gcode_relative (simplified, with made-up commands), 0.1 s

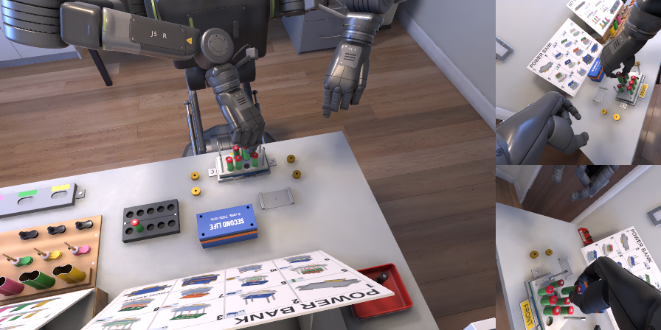R 449 9 106, 18 -16 -97, 83 55 6, 2, tips 18 36 124, 16 60 125, 7 45 62, -10 43 56, -22 42 51. L 443 201 187, 0 0 -100, -84 54 0, 15, tips 15 -26 124, 15 -68 125, 6 -43 74, -10 -40 66, -21 -39 59. Base. Camera 899 -52 669, -57 8 -82, 19 98 -3

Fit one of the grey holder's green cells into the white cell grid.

T1 G91 G1 X0.4 Y0.7 Z-8.8 A0.0 B0.0 C0.0 S0.0
T1 M100 (thumb) -0.5 1.0 0.0
T1 M100 (index) 0.1 -1.0 -1.1
T2 G91 G1 X0.0 Y0.0 Z0.0 A0.0 B0.0 C0.0 S14.4
